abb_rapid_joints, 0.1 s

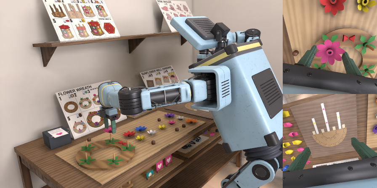R joints 4 121 34 112 119 -86 36, 424 -370 285, 0 0 -100, 0 100 0, 110. L joints 113 67 -90 92 -92 87 -76, 513 444 99, 0 0 -100, -98 19 0, 68. Torso joints 405. Base. Camera -467 1177 600, 68 -69 -26, -72 -69 -6
T_ROB_R: MoveAbsJ [3.8,121.1,34.0,111.6,119.0,-86.3,35.8], vmax, fine, tool0;
T_ROB_R: g_MoveTo 110.0;
T_ROB_L: MoveAbsJ [112.7,66.9,-89.7,91.8,-91.7,86.5,-76.0], vmax, fine, tool0;
T_ROB_L: g_MoveTo 68.3;
Set_torso [405.2];
Set_base [0.0,0.0,0.0];

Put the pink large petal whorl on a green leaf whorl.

T_ROB_L: MoveAbsJ [112.2,66.6,-89.8,91.5,-91.9,85.9,-76.0], vmax, fine, tool0;
T_ROB_L: g_MoveTo 55.7;
Set_base [-0.1,0.2,0.0];
